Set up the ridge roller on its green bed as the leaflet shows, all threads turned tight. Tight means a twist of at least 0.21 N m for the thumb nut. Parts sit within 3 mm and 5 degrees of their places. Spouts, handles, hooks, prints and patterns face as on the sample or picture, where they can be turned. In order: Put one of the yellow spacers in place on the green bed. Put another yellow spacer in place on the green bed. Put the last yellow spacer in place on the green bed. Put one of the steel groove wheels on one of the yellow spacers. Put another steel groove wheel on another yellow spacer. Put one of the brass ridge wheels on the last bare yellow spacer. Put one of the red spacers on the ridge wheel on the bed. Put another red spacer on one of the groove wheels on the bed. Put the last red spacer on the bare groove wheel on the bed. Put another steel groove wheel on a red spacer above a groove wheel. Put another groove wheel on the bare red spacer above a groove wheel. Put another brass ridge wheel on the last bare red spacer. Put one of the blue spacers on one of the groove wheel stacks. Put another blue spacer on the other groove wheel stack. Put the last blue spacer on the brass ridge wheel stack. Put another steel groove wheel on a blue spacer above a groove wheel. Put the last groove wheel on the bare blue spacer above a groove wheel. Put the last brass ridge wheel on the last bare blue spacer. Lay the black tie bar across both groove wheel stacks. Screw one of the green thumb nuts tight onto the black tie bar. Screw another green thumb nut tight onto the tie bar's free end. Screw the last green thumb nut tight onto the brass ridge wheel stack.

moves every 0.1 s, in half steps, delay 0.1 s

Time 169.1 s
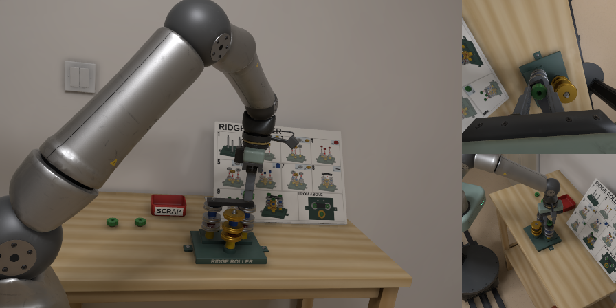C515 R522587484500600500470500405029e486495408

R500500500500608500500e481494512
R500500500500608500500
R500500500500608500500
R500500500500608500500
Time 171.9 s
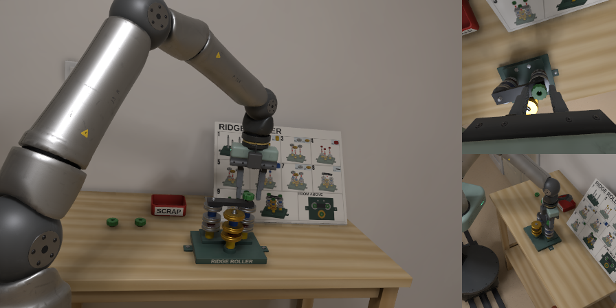C515 R523587484500600500598500521038e464493425

R500500500500394500500
R500500500500392500500
R500500500500392500500
R500500500500394500500
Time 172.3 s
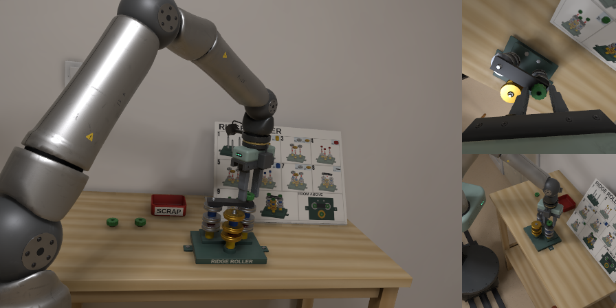C515 R522587484500600500550500586038e468492422

R500500500500394500500
R500500500500392500500
R500500500500392500500
R500500500500392500500
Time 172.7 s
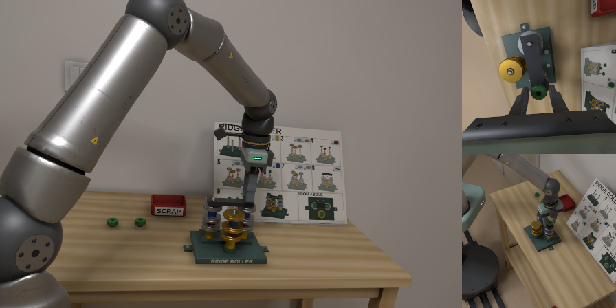C515 R522587484500600500470500595038e472492418

R500500500500392500500e526504481
R500500500500392500500
R502500499500394500500
R500500500498394501500
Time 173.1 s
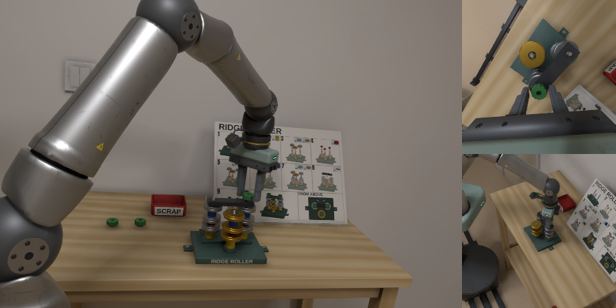C515 R522587484500600500409500542038e477492414

R500500500498392501500
R500500500500392500500
R500500500500392500500
R500500500500394500500
